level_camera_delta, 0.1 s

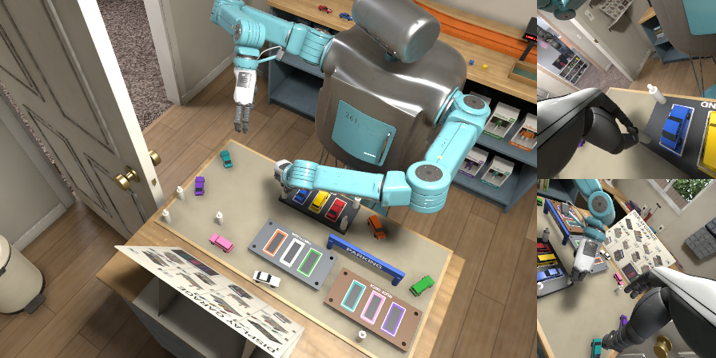R -43 800 804, 0 100 0, -21 0 -98, 80, tips 15 0 124, 21 94 125, 4 94 125. L 69 969 683, -1 100 2, 46 2 -89, 1, tips 15 -35 124, 16 -59 124, 6 -44 66. Base. Camera 1910, 2 81 59, 100 -2 0

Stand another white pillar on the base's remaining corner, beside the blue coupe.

R500500500500500500501t500500500i500500500m500500500 L500501499500500500507t500505500i499496500m500500500 B500500500
